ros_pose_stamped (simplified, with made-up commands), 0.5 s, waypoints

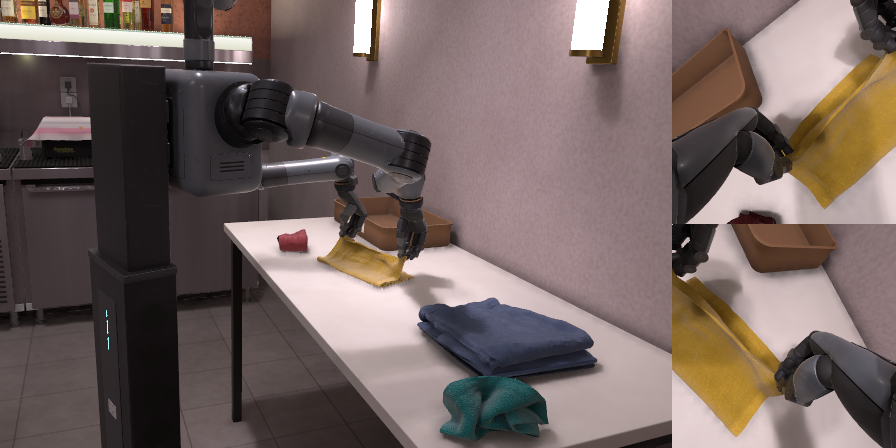R 606 -98 878, -40 -9 -91, 89 20 -41, 0, tips 16 45 120, 24 53 123, 6 58 125, -13 52 121. L 596 130 880, -41 5 -91, -90 11 42, 2, tips 14 -39 123, 24 -56 124, 6 -58 125, -13 -52 121. Base. Camera -565 -1204 1367, 62 74 -25, 77 -63 4
right_pose: {position: {x: 0.6060, y: -0.0980, z: 0.8781}, orientation: {x: -0.611, y: -0.763, z: 0.164, w: 0.132}}
right_gripper: {position: 0.0000}
right_thumb: {thumb_x: 0.0165, thumb_y: 0.0453, thumb_z: 0.1204}
right_index: {index_x: 0.0241, index_y: 0.0531, index_z: 0.1230}
right_middle: {middle_x: 0.0056, middle_y: 0.0581, middle_z: 0.1246}
right_ring: {ring_x: -0.0130, ring_y: 0.0520, ring_z: 0.1207}
left_pose: {position: {x: 0.5956, y: 0.1297, z: 0.8795}, orientation: {x: 0.647, y: -0.733, z: -0.159, w: 0.141}}
left_gripper: {position: 0.0015}
left_thumb: {thumb_x: 0.0138, thumb_y: -0.0388, thumb_z: 0.1225}
left_index: {index_x: 0.0243, index_y: -0.0555, index_z: 0.1239}
left_middle: {middle_x: 0.0056, middle_y: -0.0581, middle_z: 0.1249}
left_ring: {ring_x: -0.0130, ring_y: -0.0519, ring_z: 0.1213}
base: {forward: 0.0000, left: 0.0000, turn_left: 0.000}

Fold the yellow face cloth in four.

right_pose: {position: {x: 0.6230, y: -0.0965, z: 0.8424}, orientation: {x: -0.602, y: -0.757, z: 0.199, w: 0.157}}
right_thumb: {thumb_x: 0.0193, thumb_y: 0.0584, thumb_z: 0.1145}
right_index: {index_x: 0.0231, index_y: 0.0443, index_z: 0.1191}
right_middle: {middle_x: 0.0056, middle_y: 0.0510, middle_z: 0.1214}
right_ring: {ring_x: -0.0131, ring_y: 0.0520, ring_z: 0.1207}
left_pose: {position: {x: 0.6092, y: 0.1310, z: 0.8421}, orientation: {x: 0.642, y: -0.723, z: -0.192, w: 0.168}}
left_gripper: {position: 0.0000}
left_thumb: {thumb_x: 0.0190, thumb_y: -0.0595, thumb_z: 0.1139}
left_index: {index_x: 0.0234, index_y: -0.0446, index_z: 0.1200}
left_middle: {middle_x: 0.0056, middle_y: -0.0514, middle_z: 0.1216}
left_ring: {ring_x: -0.0131, ring_y: -0.0518, ring_z: 0.1213}
base: {forward: -0.0001, left: 0.0000, turn_left: 0.000}
